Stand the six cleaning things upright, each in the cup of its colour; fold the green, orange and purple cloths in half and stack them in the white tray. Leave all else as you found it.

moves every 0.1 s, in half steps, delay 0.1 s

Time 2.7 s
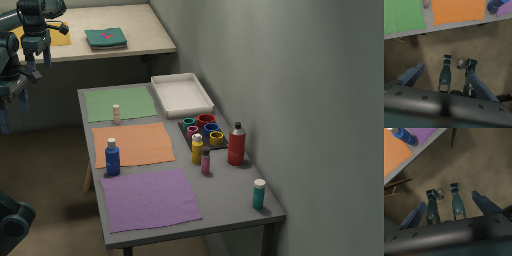C530 R388679560500600501489501401110e375648489 L389675629501600500489500401110e384644700

hold
B503500504
B512498514
B525497529
B538496544
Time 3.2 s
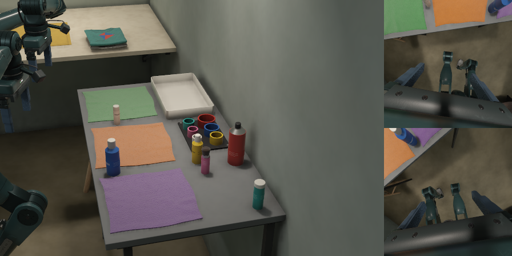C530 R391679561500600501491501400110e378648490 L390675630501600500491500400110e384644701

B548495556
B556495565
B562495572
B565495576
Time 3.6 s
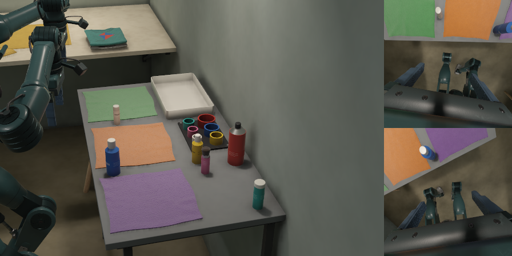C530 R412679570500600501505501400110e411648498 L402675638501600500505500400110e385644708

B566495577
B563495574
B557496568
B550496559
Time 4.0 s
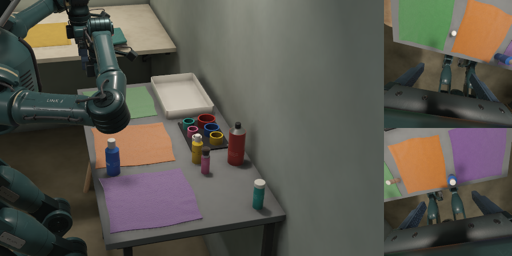C530 R446679592499600501530501404110e457648519 L419675656501600500530500404110e386644718

B541496549
B530497536
B518498521
hold
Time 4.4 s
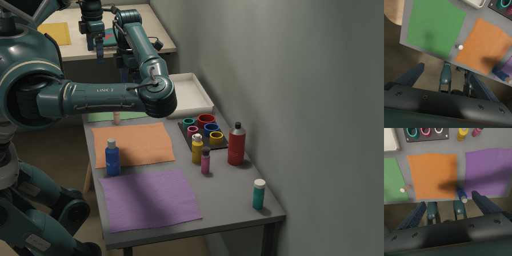C530 R460679608499600500542501409110e484648539 L425676667501600500542500409110e384644725

hold
hold
hold
hold
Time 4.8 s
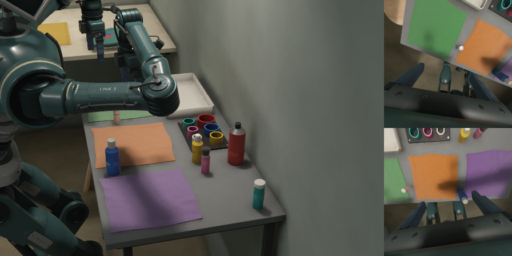C530 R460679608499600501542501409110e486648541 L425675667501600500542500409110e384644726

hold
hold
R510504493500502500460e497488483 L500504506500496500460
R524508484501504499460e493480463 L500510514499490501460e480494503
R546516469501508496460e487478438 L501518528499480504460e466496509
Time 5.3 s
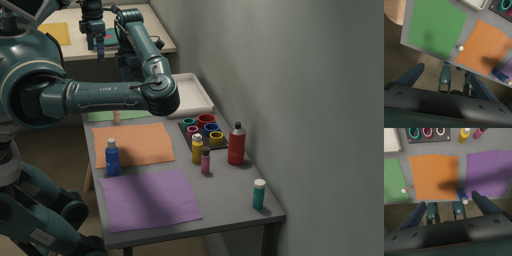C530 R461679608499600501542501409109e486647539 L425675667501600500542500409110e384644726

R564522456503510494460e483494425 L502524541497472506460e462506511
R576526446503512494461e481514421 L504528548497466506460
R582530443503514494500e478522424 L503530549496462504463
R583530441501514493500 L501530551496462504500
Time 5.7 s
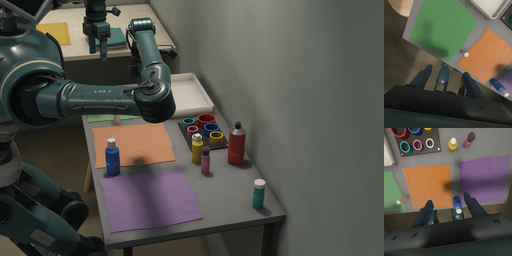C530 R474683599503600502535501406069e483646525 L426680675497600498559500419070e376645728

R583530441501514493500 L501530551496464504500
R583530441501514493500 L504532551496464504500
R586530441500514492500 L504532551496464504500
R586528441500514492500 L504532551496462504500
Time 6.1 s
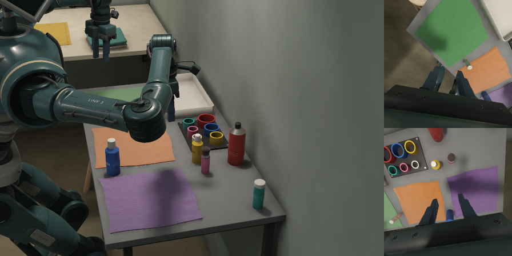C530 R491690587507600503526501403048e478651512 L426687686495600493578499438042e368649729

R583528441501514493500 L503532549496464504500
R582530443501514493500 L503530549494464503500
R583530441500514492500 L504530551493464502500
R585530443500514492500 L505530549493462502500
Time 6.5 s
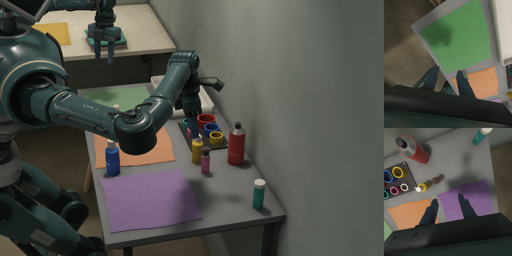C530 R509696575513599503516501401048e474654504 L427693696495599488592500461042e361652730

R586528441500514492500 L505532549494462503500
R585528440500514492500 L505532549494464503500
R583528441500514492500 L507532551494464500500
R582530443500514492500 L505530549494464500500
